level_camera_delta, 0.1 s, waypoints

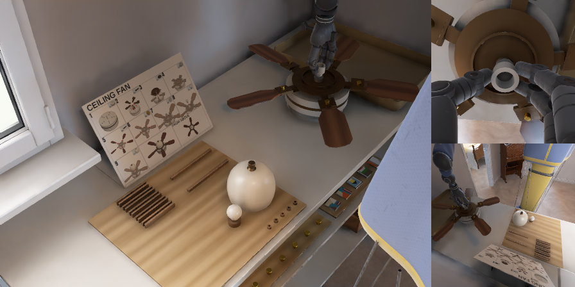R 350 1017 1558, 1 100 0, 65 -1 76, 30, tips 0 -26 176, 15 26 178, -15 26 178. Base. Camera 1996, -2 66 75, 100 3 0

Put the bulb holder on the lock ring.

R500504500501501500485t500509497i500493498m500492497
